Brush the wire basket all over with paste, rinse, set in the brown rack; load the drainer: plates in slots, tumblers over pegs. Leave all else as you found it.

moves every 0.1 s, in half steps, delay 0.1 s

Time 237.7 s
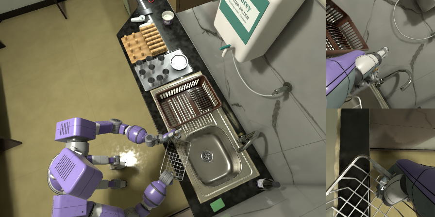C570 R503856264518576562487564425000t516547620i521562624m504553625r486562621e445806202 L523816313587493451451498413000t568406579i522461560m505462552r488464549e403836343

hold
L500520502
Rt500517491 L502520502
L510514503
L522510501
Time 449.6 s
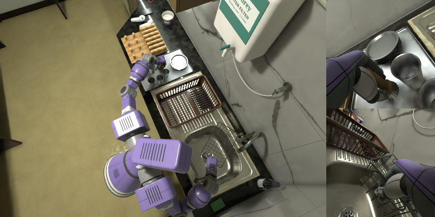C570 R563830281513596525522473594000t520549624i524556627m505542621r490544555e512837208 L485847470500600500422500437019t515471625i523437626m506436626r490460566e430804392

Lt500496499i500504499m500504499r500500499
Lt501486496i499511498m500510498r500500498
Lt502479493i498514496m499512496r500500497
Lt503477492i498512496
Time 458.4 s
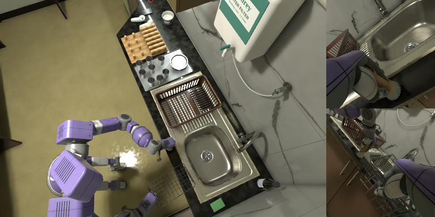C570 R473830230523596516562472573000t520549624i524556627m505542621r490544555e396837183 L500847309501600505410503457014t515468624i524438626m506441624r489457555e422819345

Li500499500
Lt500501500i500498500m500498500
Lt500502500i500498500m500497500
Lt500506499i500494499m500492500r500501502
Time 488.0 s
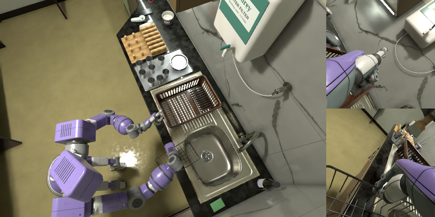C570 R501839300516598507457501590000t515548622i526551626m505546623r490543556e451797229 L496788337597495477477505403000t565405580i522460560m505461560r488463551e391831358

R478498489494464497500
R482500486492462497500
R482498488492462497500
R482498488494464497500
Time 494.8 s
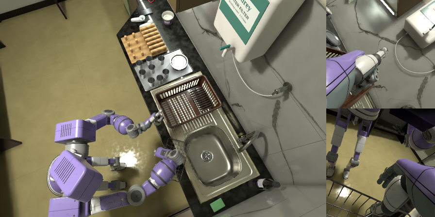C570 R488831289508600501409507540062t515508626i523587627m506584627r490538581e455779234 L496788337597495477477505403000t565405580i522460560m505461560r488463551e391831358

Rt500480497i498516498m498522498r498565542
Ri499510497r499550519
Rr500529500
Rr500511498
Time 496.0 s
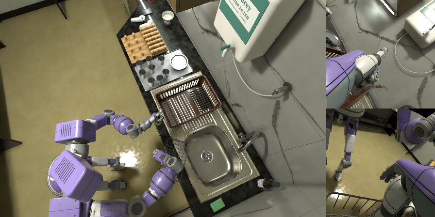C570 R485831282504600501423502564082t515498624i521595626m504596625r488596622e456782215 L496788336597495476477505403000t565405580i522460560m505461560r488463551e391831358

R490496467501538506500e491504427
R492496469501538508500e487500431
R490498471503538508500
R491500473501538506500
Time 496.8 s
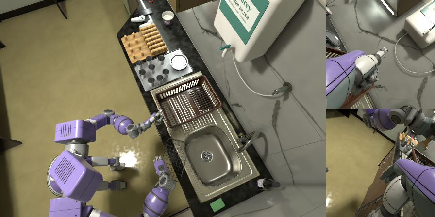C570 R481829270496600502472497596082t515498624i521595626m504596625r488596622e449784188 L496788337597495476477505403000t565405580i522460560m505461560r488463551e391831358

R497498478499536506500e483490458
R497498478499538506500e481486458
R500498480499540506500
R500498482501538506500
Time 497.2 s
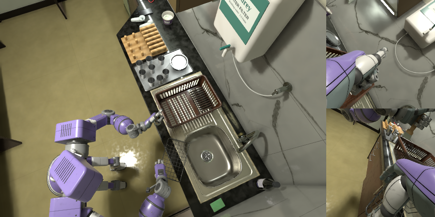C570 R481829265492600503501497600082t515498624i521595626m504596625r488596622e445782179 L496787337597495477477505403000t565405580i522460560m505461560r488463551e391831358

R500500482499536506500
R500500484499538506500
R502498486499538506500
R502500486499538508500
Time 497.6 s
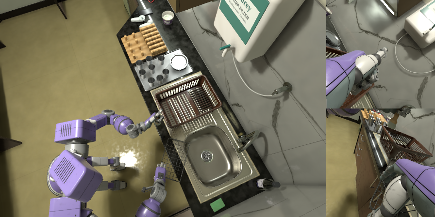C570 R481829262489599505528498596082t515498624i521595626m504596625r488596622e441780173 L496788337597495477477505403000t565405580i522460560m505461560r488463551e391831358

R502500486499538508500
R503500488499540508500e490486483
R504500487499538510500e492486487
R505500489499538510500
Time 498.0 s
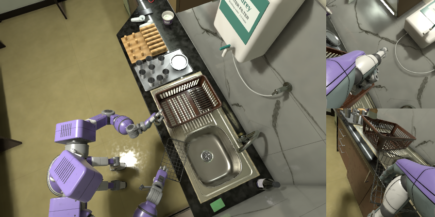C570 R481829259484598508555502584082t515498624i521595626m504596625r488596622e439778170 L496788337597495477477505403000t565405580i522460560m505461560r488463551e391831358

R505502489499538510500
R505502489501538510500
R507502489501538510500
R507502489499538510500
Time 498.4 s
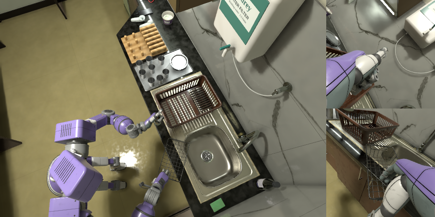C570 R482829257480597514576507565082t515498624i521595626m504596625r488596622e438778168 L496788337597495477477505403000t565405580i522460560m505461560r488463551e391831358

R507502491499536510500
R507502491501536512500
R505502491501536512500
R505502493501530510500
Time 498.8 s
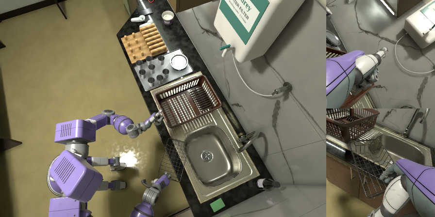C570 R483829255476595520590513542082t515498624i521595626m504596625r488596622e437778168 L496788337597495477477505403000t565405580i522460560m505461560r488463551e391831358

R504502498501516506500e502494500
hold
hold
hold
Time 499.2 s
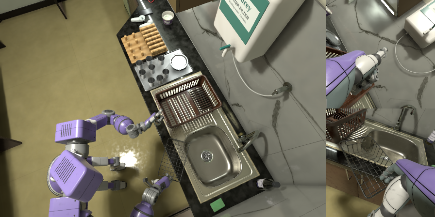C570 R484829255475594523592516535082t515498624i521595626m504596625r488596622e438777168 L496788337597495477477505403000t565405580i522460560m505461560r488463551e391831358

R502502498500516504500
R505504493503532510500
R507504493503536512500
R509504491504538514500
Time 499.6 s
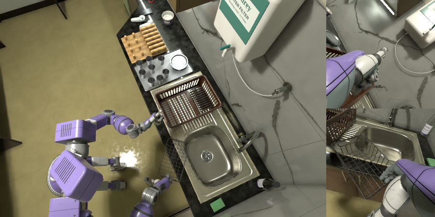C570 R485830254475592529596521518082t515498624i521595626m504596625r488596622e438778168 L496788337597495477477505403000t565405580i522460560m505461560r488463551e391831358

R509504493504536514500
R507504493503536512500
R505506493503536512500
R505506495504536514500e505498505
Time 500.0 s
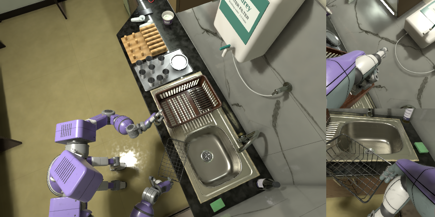C570 R486831253475589539595530492082t515498624i521595626m504596625r488596622e438779169 L496788337597495477477505403000t565405580i522460560m505461560r488463551e391831358

R507506495506536513500
R507504493506536513500
R507506493506536513500
R507506493505536511500
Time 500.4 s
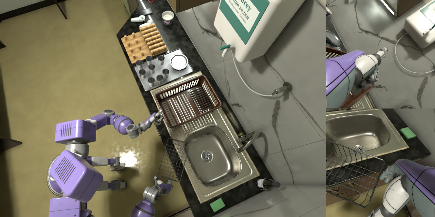C570 R488832252478585549586540469082t515498624i521595626m504596625r488596622e439779170 L496788337597495477477505403000t565405580i522460560m505461560r488463551e391831358

R505508493506536513500
R505506495506536513500
R505506495506536513500
R505508495506536513500e505498505
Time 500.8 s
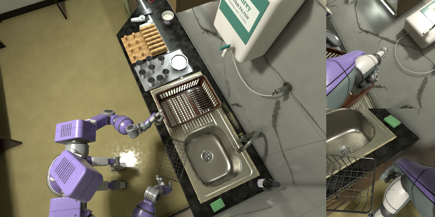C570 R490833251485580557570550449082t515498624i521595626m504596625r488596622e440781171 L496788337597495477477505403000t565405580i522460560m505461560r488463551e391831358

R505508495505536511500
R505506493503536512500
R505508493504536514500
R505508495506536513500
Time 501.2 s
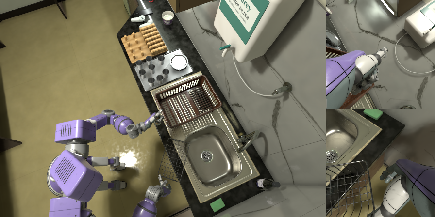C570 R491835250494577563549558435082t515498624i521595626m504596625r488596622e441781172 L496788337597495477477505403000t565405580i522460560m505461560r488463551e391831358

R503508496505536511500
R503506496505538511500
R503508494505536511500
R503508494504536514500
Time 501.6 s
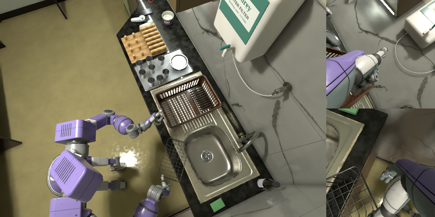C570 R492836249505574567524564427082t515498624i521595626m504596625r488596622e441783173 L496788337597495477477505403000t565405580i522460560m505461560r488463551e391831358

R503508496504536514500
R503508496503538512500e505498509
R503508496503536512500
R504508498503534512500
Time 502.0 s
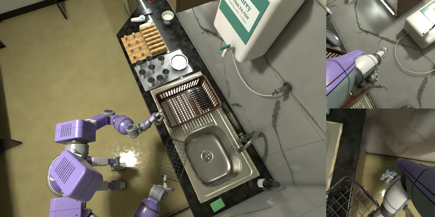C570 R494838248517573566498567426082t515498624i521595626m504596625r488596622e442783175 L496787337597495477477505403000t565405580i522460560m505461560r488463551e391831358

R504518503501530512500
R507522511501520508500
R508524517500510504500
R506520517500504500500
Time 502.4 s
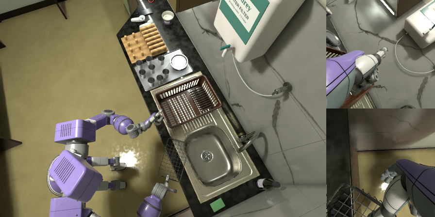C570 R495842250523574564481567428082t515498624i521595626m504596625r488596622e444786179 L496788337597495477477505403000t565405580i522460560m505461560r488463551e391831358

hold
R500504502
R500500500
hold
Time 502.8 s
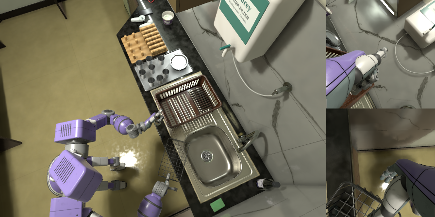C570 R496844251523574563481567428082t515498624i521595626m504596625r488596622e444787180 L496788337597495477477505403000t565405580i522460560m505461560r488463551e391831358

R500500502
R503506506
R506516513
R509528523498500502500
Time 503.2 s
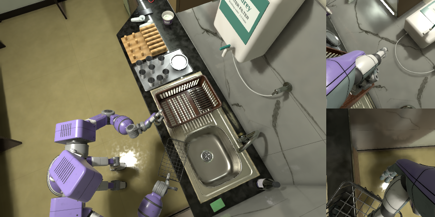C570 R496845252523574564481567428082t515498624i521595626m504596625r488596622e445787182 L496788337597495477477505403000t565405580i522460560m505461560r488463551e391831358

R512536531
R512538535
R510540535
R510534529
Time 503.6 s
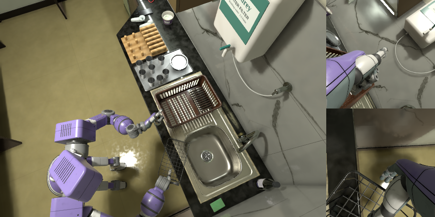C570 R499853259522574563481567428082t515498624i521595626m504596625r488596622e448792190 L496788337597495477477505403000t565405580i522460560m505461560r488463551e391831358

R509528523
R506518515
R501510510e505498507
R500504504
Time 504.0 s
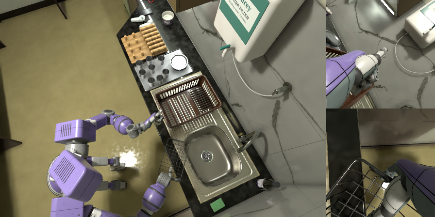C570 R500858263522574563481567428082t515498624i521595626m504596625r488596622e449793194 L496788337597495477477505403000t565405580i522460560m505461560r488463551e391831358

hold
hold
hold
hold
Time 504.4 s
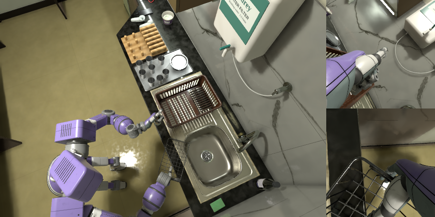C570 R500858263522574563481567428082t515498624i521595626m504596625r488596622e449793194 L496788337597495477477505403000t565405580i522460560m505461560r488463551e391831358

Re492522501
Re484544504
Re481552508
Re479552513
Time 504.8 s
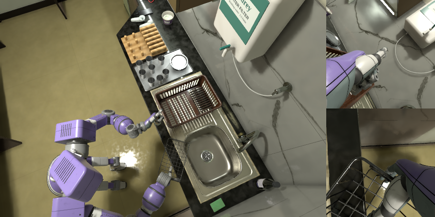C570 R500858263522574563481567428082t515498624i521595626m504596625r488596622e447800195 L496788337597495477477505403000t565405580i522460560m505461560r488463551e391831358

Re480550517
Re478550521
Re477550523
Re477548527
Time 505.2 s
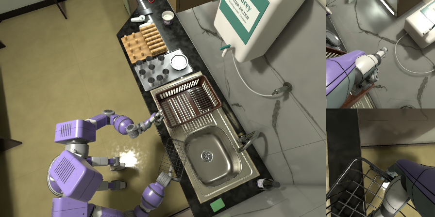C570 R500858263522574563481567428082t515498624i521595626m504596625r488596622e442811199 L496788337597495477477505403000t565405580i522460560m505461560r488463551e391831358

Re479540527
hold
hold
hold
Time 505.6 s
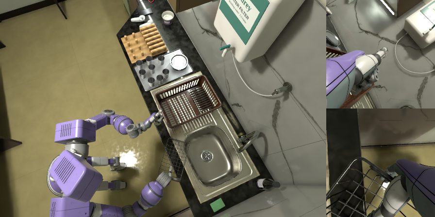C570 R500858263522574563481567428082t515498624i521595626m504596625r488596622e439816203 L496788337597495477477505403000t565405580i522460560m505461560r488463551e391831358

hold
Rt500504501i500499500m500498501r500498500
Rt500508501i500495500m500494501r500495500
Rt500507500
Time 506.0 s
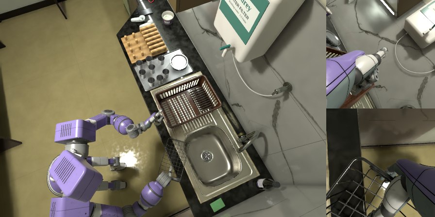C570 R500858263522574563481567428077t515501625i521594626m504594626r488594622e439816203 L496788337597495477477505403000t565405580i522460560m505461560r488463551e391831358

Rt500504500i500496500m500495500r500495500
Rt500503500i500496500m500495500r500495500
Rt500504500i500495500m500495500r500495500
Rt500504500m500495500r500495500
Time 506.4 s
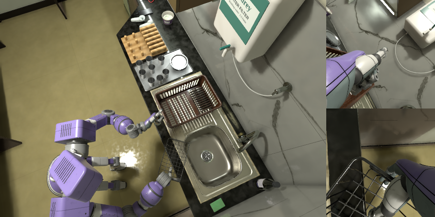C570 R500858263522574563481567428065t515507625i521588625m505587626r488588622e439816203 L496788337597495477477505403000t565405580i522460560m505461560r488463551e391831358

Rt500504500i500495500m499495500r500495500
Rt500504500i500495500m499495500r499495500
Rt500504500i500495500m500495500r499495500
Rt500504500i500495500m500494500r500495500
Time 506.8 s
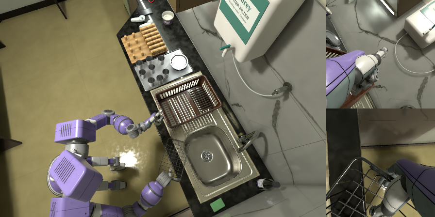C570 R500858263522574563481567428055t515512624i521582625m504581626r487582622e439816203 L496788337597495477477505403000t565405580i522460560m505461560r488463551e391831358

Rt500504500i500495500m500494500r500495500
Rt500504500i500495500m500494500r500495500
Rt500504500i500495500m500494500r500495500
Rt500504500i500495500m500494500r500495500
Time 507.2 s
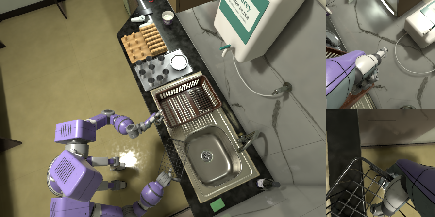C570 R500858263522574563481567428044t515516624i521576626m504574626r487576622e439816203 L496788337597495477477505403000t565405580i522460560m505461560r488463551e391831358

Rt500504500i500499500m500494500r500495500
Rt500504500i500501500m500494500r500495500
Rt500504500m500494500r500495500
Rt500505500m500494500r500495500
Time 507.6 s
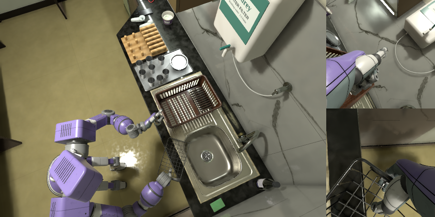C570 R500858263522574563481567428035t515521624i521576626m504566626r487570622e439816203 L496788337597495477477505403000t565405580i522460560m505461560r488463551e391831358

Rt500505500m500494500r500495500
Rt500505500m500494500r500495500
Rt500505500m500494499r500498500
Rt500505500m500493499r500501500
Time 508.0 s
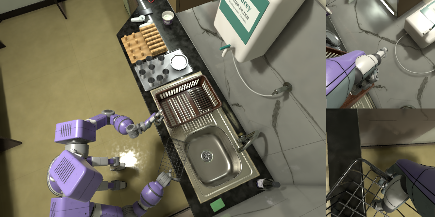C570 R500858263522574563481567428027t515526625i521576626m504560626r487566622e439816203 L496788337597495477477505403000t565405580i522460560m505461560r488463551e391831358

Rt500503499i500497500m500498499r500498499
Rt501514495i500490498m500495497r500496499
Rt503525490i500483496m501492495
Rt503528489i499483496m501490495r501495499
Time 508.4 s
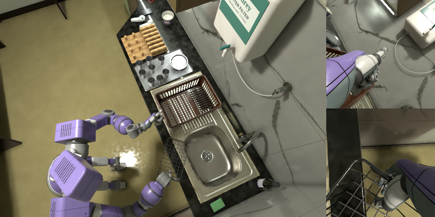C570 R500858263522575563481566428008t516539621i521568624m504557624r487564621e439816203 L496788337597495477477505403000t565405580i522460560m505461560r488463551e391831358

Rt502518493i499487497m501488495r501494498
Rt502518492m500490496r501496499
Ri499491497
Rr501496499
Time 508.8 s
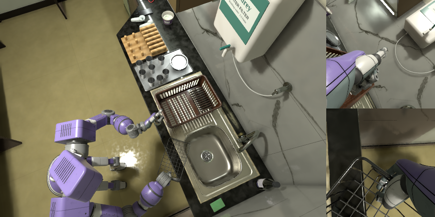C570 R500858263523574563481567428001t516543620i521563623m504556625r487564621e439816203 L496788337597495477477505403000t565405580i522460560m505461560r488463551e391831358

hold
hold
hold
L502500500
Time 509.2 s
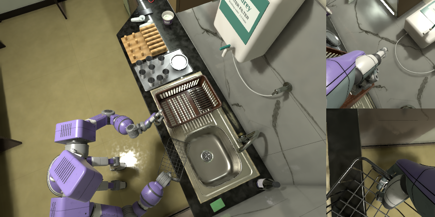C570 R500858263523574563481567428001t516543620i521563623m503556625r487564621e439816203 L496788337597495477477505403000t565405580i522460560m505461560r488463551e391831358

L513506492498504502500
L528514482497508506500
L548526466494510513500
L566536448488512518500
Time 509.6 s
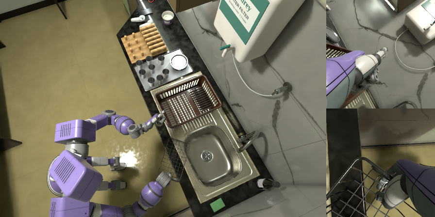C570 R500858263523574563481567428001t516543620i521563623m503556625r487564621e439816202 L501791333596499472472501404000t565405580i522460560m505461560r488463551e395831356

L575538434486510520500
L574538426489506522500
L573538424493504521500
L576538426495502521500
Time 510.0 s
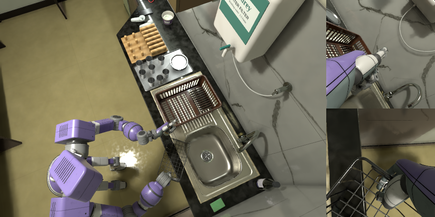C570 R500858263523574563481567428001t516543620i521563623m503556625r487564621e439816202 L518800317594510467468488406000t565405580i522460560m505461560r488463551e410830343

L574536430496502521500
L572536433498504520500
L562532446500504516500
L544522464501502512500
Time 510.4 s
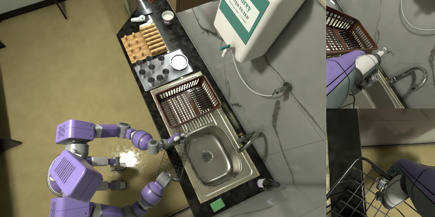C570 R500858263523574563481567428001t516543620i521563623m503556625r487564621e439816202 L532808303591522464468482407000t565405580i522460560m505461560r488463551e422825330

L522512483
hold
hold
hold
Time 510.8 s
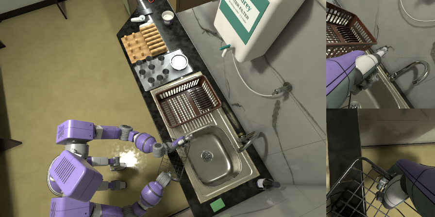C570 R500858263523574563481567428001t516543620i521563623m503556625r487564621e439816202 L535809301590525464468482407000t565405580i522460560m505461560r488463551e424824327

hold
hold
L500500500
hold
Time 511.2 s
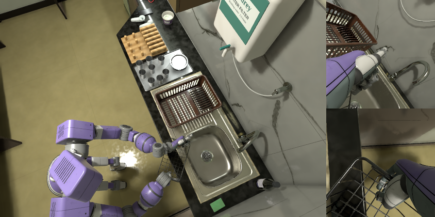C570 R500858263523574563481567428001t516543620i521563623m503556625r487564621e439816202 L535809301590525464468482407000t565405580i522460560m505461560r488463551e424824328

hold
R506492501498494502500 L500502500
R512486503497488504500 L498510500
R512492503497490504500 L486536502
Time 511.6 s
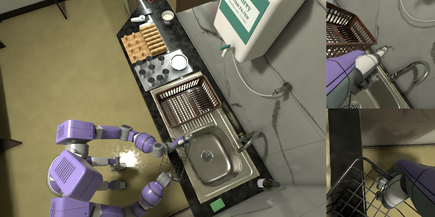C570 R501856263519575563484566427001t517544620i521563623m503556625r487564621e441815204 L535810301590525464468482407000t565405580i522460560m505461560r488463551e424824328

R506500503499494504500t501519492i499488497m501487495r501495498 L476566503e465530512
L468588506e454536516
L465598512e447536515
R500502500t501519491i500487496m502486493 L471586512e455530510
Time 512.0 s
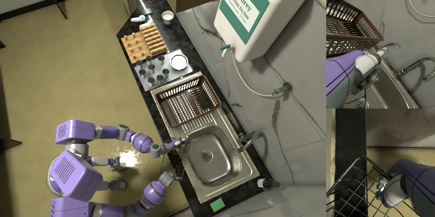C570 R502856264517575564485566426000t516544621i520564624m502555626r487564621e441814204 L529827302590525464468482407000t565405580i522460560m505461560r488463551e415831330

L481570508e468522506
L493544505
L498526502
L498516500r499498497
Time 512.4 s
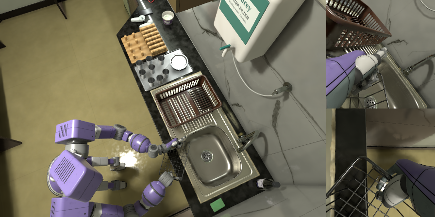C570 R502856264517575563485566426000t516544621i521563624m501555626r487564621e442814204 L526837303590524464468482407000t566406580i522460560m505461560r489463551e411834331

Rm504485492 Lm500496495
L500514500498500500500
hold
Rt499518491m497487494
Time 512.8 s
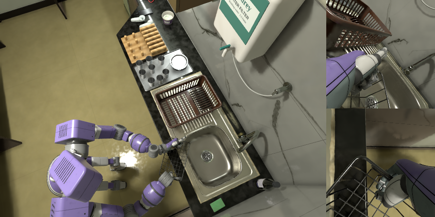C570 R502857264517575564484566426000t519544621i523563624m509555626r488564621e441814204 L526837303589526464468482407000t566406580i522460560m505461559r488463550e411834331

R502498500496498500500
hold
Rm498486493 L500512496
L503510488496498497500
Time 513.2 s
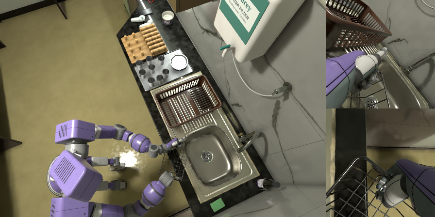C570 R502856264517576563485565426000t517544620i522563624m505555626r487564621e442814205 L527837303589526464468482407000t566406580i522461560m505461559r488463550e411834331

L501510472492498497500
R500502502m502485492r501496499 L494508454487496496500
L490502453485496496500
Rm504484491 L491490461487496496500
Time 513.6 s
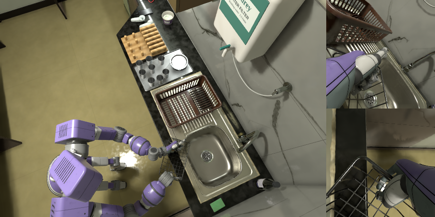C570 R502856263517576563485565426000t516544620i521563624m501555626r486564621e442814204 L526837296590524463468478408000t566406580i522461560m505461559r488463550e411835326

L500486496496498497500m500496495
L511484539508502497500
L515498555512502499500
L511518539508502501500
